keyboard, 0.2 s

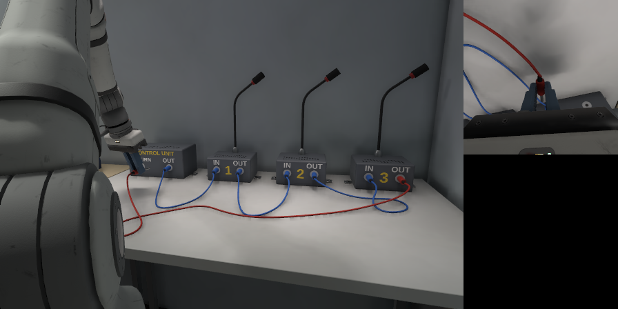R -286 214 804, 18 94 29, -86 1 50, 13. Camera 288, -1 22 98, 100 3 0

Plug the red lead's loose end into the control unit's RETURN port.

> a36 f4 w34 q7 x13
